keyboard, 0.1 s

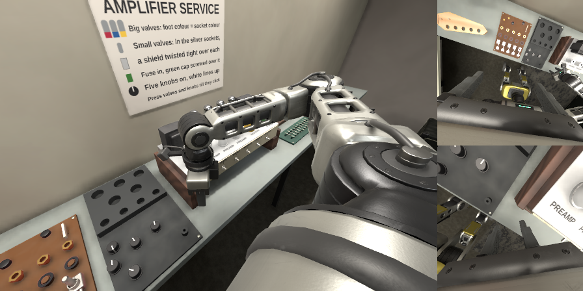R -45 391 283, 1 100 1, -2 -1 100, 40. L -351 -80 22, 0 100 0, 67 0 74, 110. Base. Head -48 38. Camera 498, 0 61 79, 100 0 0

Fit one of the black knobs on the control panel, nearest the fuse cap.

R> a20 f7 s8 q4
